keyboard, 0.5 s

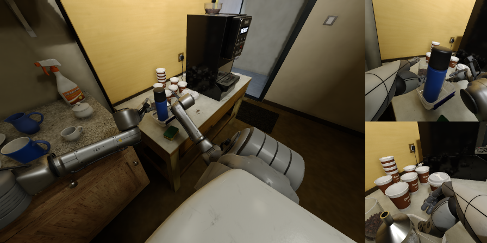R -51 538 744, -58 74 34, 49 -1 87, 25, tips 15 30 134, 25 71 135, 6 71 136, -11 72 131. L -149 448 525, 56 72 40, 52 7 -85, 59, tips 26 -88 116, 37 -158 100, 6 -170 105, -25 -160 101. Camera 628, 0 69 72, 100 0 0

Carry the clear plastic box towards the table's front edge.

L> f45
